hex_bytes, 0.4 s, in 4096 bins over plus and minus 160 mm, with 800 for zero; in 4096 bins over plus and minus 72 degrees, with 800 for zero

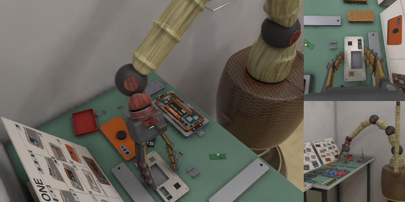R 1 689 383, 25 86 -45, -79 -8 -61, 74. Base. Camera 1567, -3 72 69, 100 4 0

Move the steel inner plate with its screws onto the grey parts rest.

8017FC7FE800800800540800800800
